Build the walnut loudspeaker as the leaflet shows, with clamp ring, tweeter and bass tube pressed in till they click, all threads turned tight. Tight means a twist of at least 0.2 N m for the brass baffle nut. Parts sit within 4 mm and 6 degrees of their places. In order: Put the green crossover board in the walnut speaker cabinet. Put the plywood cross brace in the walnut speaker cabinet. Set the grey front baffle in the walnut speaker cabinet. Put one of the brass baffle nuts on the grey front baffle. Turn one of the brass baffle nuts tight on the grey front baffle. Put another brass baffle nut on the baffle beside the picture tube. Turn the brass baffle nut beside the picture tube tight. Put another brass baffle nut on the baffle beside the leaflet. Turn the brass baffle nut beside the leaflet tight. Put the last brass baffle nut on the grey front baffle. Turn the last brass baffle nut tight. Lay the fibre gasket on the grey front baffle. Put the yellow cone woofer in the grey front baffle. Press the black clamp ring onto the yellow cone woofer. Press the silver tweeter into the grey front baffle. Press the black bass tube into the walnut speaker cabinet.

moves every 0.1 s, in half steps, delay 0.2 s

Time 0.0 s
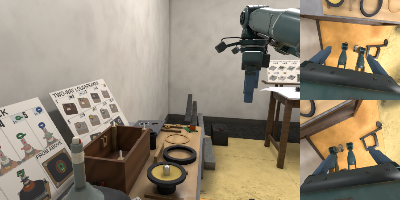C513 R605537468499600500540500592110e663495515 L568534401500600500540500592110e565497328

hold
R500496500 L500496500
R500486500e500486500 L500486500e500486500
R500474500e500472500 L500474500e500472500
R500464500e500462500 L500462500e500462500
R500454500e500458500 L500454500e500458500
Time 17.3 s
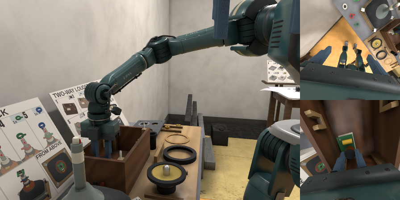C513 R459588404499600501596501473030e507501452 L529496320500600500463500593110e579458266

hold
hold
hold
R499506498
R501514497500498500500
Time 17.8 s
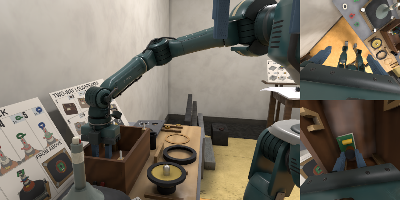C513 R459589404499600501596501473030e507501452 L529496320500600500463500593110e579458266

R501518497
R500514500
R500512500
R500512500
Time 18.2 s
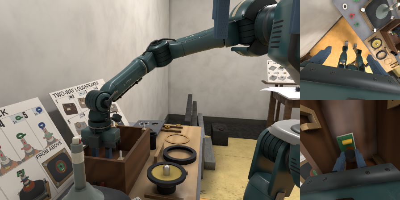C513 R459592404499600501596501473030e508503451 L529496320500600500463500593110e579458266

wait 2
R498502501
hold
R498504501500500500512
hold
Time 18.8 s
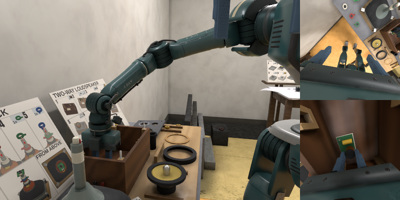C513 R459593404499600501596501474030e508504450 L530496320500600500463500593110e579458266

hold
hold
hold
hold
R500474500
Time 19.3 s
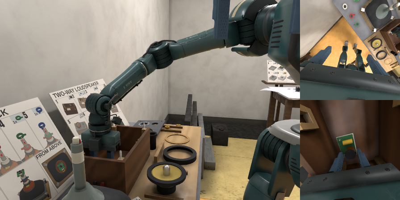C513 R459594404499600501596501474042e508504450 L529496320500600500463500593110e579458266

R504446503500500500480
R513420509499500503500
R527410518500500504500
R545418532503500505500
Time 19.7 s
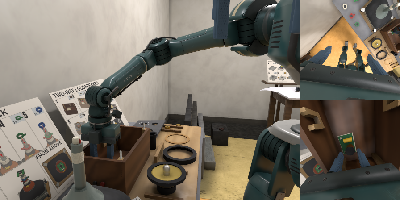C513 R460583405498600500596502474042e508498456 L529496320500600500463500593110e579458266

R561432543504500507500
R575454552504500509500
R583474560503500510500
R585490560503500510500
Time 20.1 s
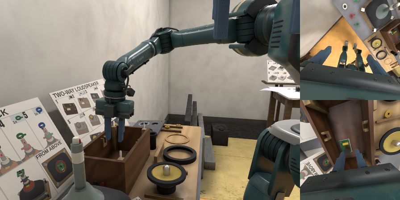C513 R472568413491600502596509474022e514490473 L529496320500600500463500593110e579458266

R588504561503500510500
R585518559504500509500
R582530558505500511500
R571546550503500510500
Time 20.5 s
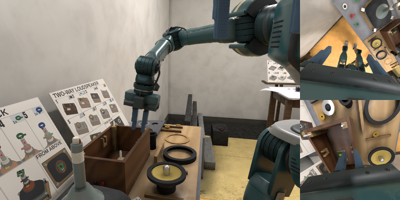C513 R491568426482598505595518474022e528489489 L529496320500600500463500593110e579458266

R560560540501502506500
R533568522502502504500e501508502
R510568506501500502500
R500552500
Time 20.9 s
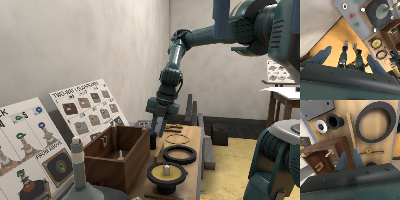C513 R504580435476597506593524474022e534490495 L530496321500600500463500593110e579458266

R501534502
R500516500
hold
hold
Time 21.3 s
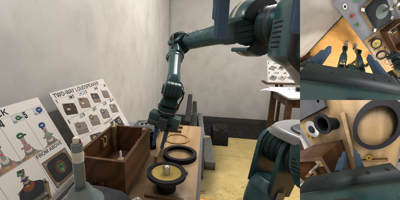C513 R504589435476597506593525474022e531493492 L529496320500600500463500593110e579458266

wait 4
R498498501
hold
hold
hold
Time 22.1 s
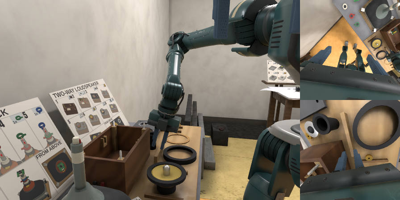C513 R503588435476597506593525474022e531493492 L529496320500600500463500593110e579458266

R494512496504500513500
R489522492509498527500
R495530494505498520500
R498534496502500508500
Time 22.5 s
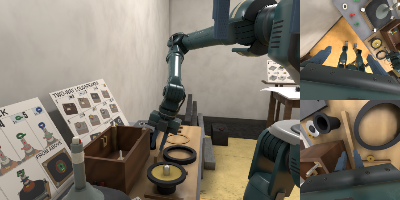C513 R502591434465593509590536476022e529496490 L529496320500600500463500593110e579458266

R500528500
R500522500
R500510500
hold
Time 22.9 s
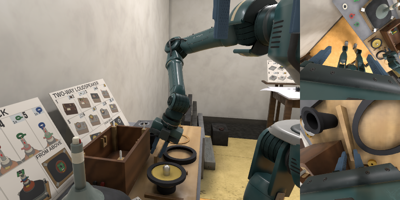C513 R502597434464593510590538476022e528499487 L529496320500600500463500593110e579458266

hold
hold
R500500500500500500478
hold
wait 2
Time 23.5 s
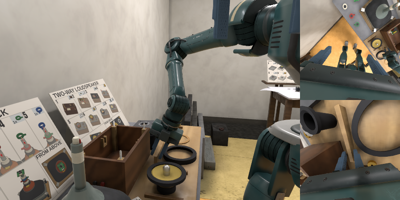C513 R502597434463593510589538476018e527499487 L529496320500600500463500593110e579458266

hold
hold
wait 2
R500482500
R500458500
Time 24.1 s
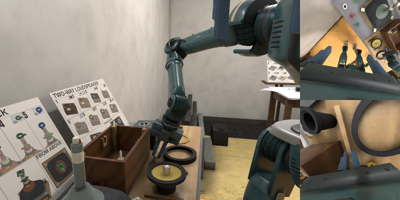C513 R502597434464593510590538476011e527499487 L529496320500600500463500593110e579458266

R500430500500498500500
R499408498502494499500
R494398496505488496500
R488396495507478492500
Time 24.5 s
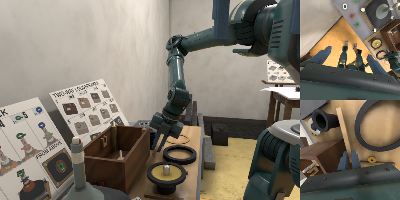C513 R502585434463593510590538477013e532493492 L529496320500600500463500593110e579458266

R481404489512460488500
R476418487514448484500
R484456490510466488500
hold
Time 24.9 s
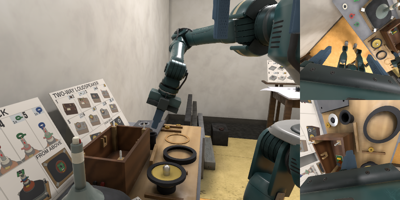C513 R499563432468595508595532501000e536487496 L530496320500600500463500593110e579458266

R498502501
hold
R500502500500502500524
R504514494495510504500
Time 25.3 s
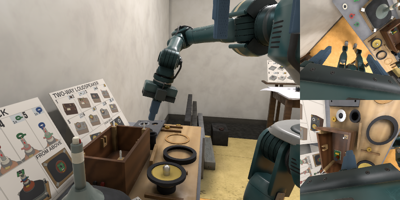C513 R497560431471595508595528511000e535487496 L529496320500600500463500593110e579458266

R505530487491522509500
R504538485487530511500
R504540485488530512500
R504532489491522509500
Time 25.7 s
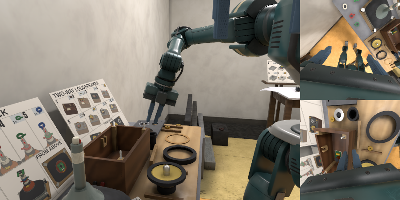C513 R498564429468594507595532499024e533489494 L530496320500600500463500593110e579458266

R502522495495512504500
R501512497
R500504500498500501500
R500500500
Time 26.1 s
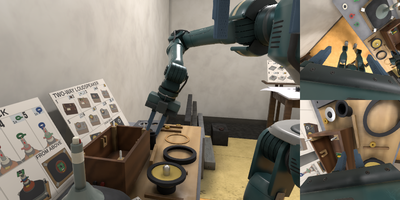C513 R498571427463593507591537484024e531491492 L529496320500600500463500593110e579458266

R500500500500500500500
R500500500
hold
hold
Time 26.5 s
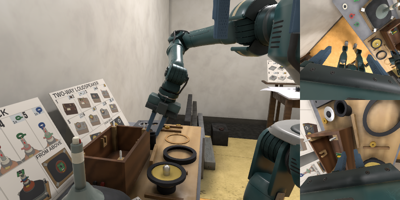C513 R498571427463593506591537484024e531491492 L529496320500600500463500593110e579458266

R500518500
R498540496
R496562495
R495574494500498500500
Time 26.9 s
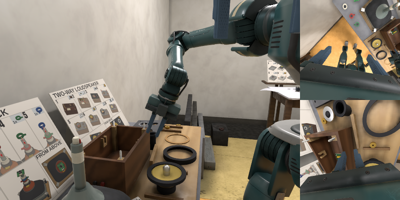C513 R498575427463593506591537484024e530493491 L530496320500600500463500593110e579458266

R496572495
R499562498e481520476
R500546500500500500500e486516480
R499534498
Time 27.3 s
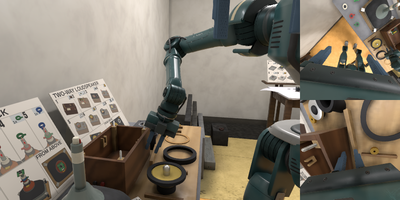C513 R497591426463593506591537485024e526499486 L529496320500600500463500593110e579458266

R500522500
R501516502
R500508500
hold
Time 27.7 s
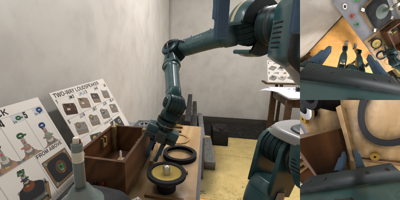C513 R497596426463593506591537485024e525501484 L529496320500600500463500593110e579459266

hold
R500500500500500500476
R500500500
hold
hold
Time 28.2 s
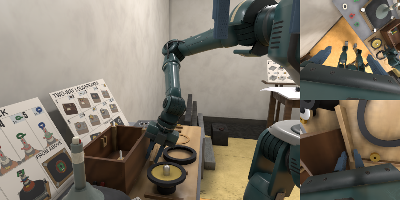C513 R497597426463593506591537485014e524502483 L529496320500600500463500593110e579459267

hold
hold
R500482500
R500456500
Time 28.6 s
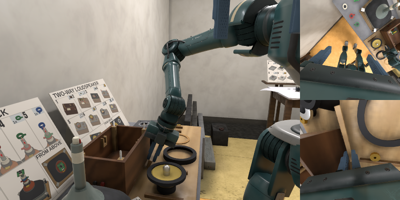C513 R497596426463593506591538485011e525502484 L529496320500600500463500593110e579459267

R500426500
R501404502
R500394500502498499500
R497396499504492498500
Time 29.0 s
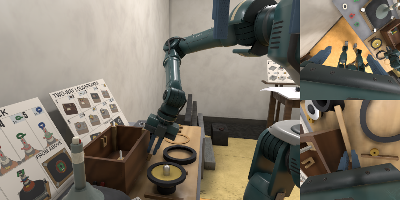C513 R497584426463593506591537484011e528495489 L529496320500600500463500593110e579459266

R487408497509472491500
R478426495516448483500e500464504
R472456494519432480500e490472494
R470484493518424478500e483490484
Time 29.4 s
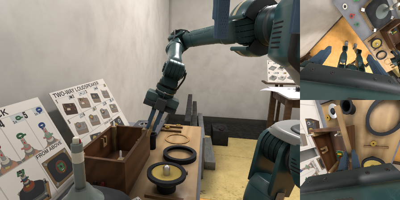C513 R496563426467594505594533500011e531488492 L530496320500600500463500593110e579459267

R470502493516422479500e480498481
R470510493514422478500e476498478
R469516491510422479500e475500477
R470522493506422481500e473500473
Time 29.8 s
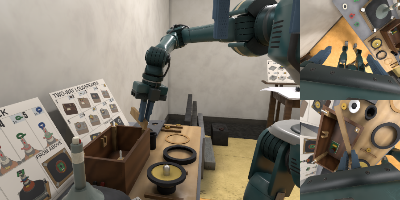C513 R489560425481598504582514555011e527486489 L529496320500600500463500593110e579458266

R473524495503430483500e476502474
R478520495502442486500e480504477
R486514498500458491500e488508484
R490510498499472494500e494506492
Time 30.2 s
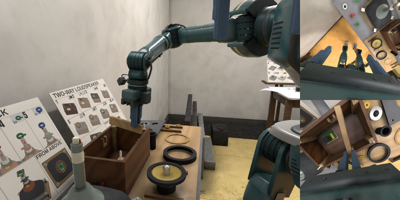C513 R482565423496600502538500593011e521486483 L529496320500600500463500593110e579459267

Re494500492
hold
hold
hold
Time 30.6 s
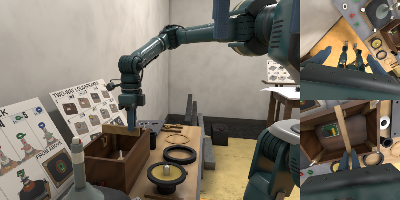C513 R481567423499600501526499597011e520487482 L529496320500600500463500593110e579458266

R500500500
R500500500500498500500
hold
hold
R498510501501500497500
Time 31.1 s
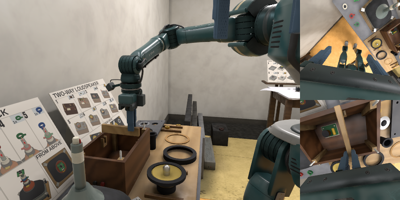C513 R481566423499600501525499597011e520487482 L529496320500600500463500593110e579458266

R497522499500500496500
R499524498500498496500
R500518500
R500510500500500500500
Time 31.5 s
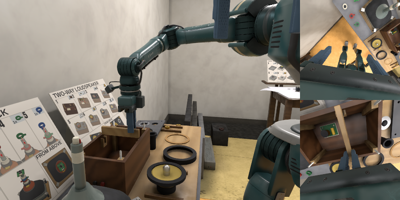C513 R481569423501600501525499597011e519488480 L529496320500600500463500593110e579458266

hold
hold
R500516500
R500530500
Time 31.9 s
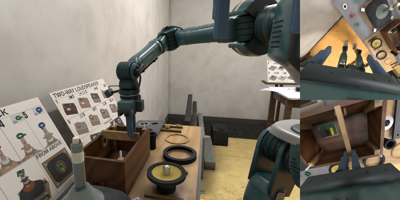C513 R481571423502600501525498597011e519489480 L529496320500600500463500593110e579458266

R498532501
R498522501
R498510501
hold
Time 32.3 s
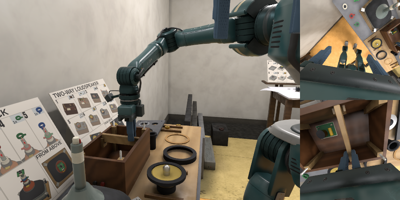C513 R481577423502600501525498597011e518491479 L529496320500600500463500593110e579458266

hold
R498506501501500502513
hold
hold
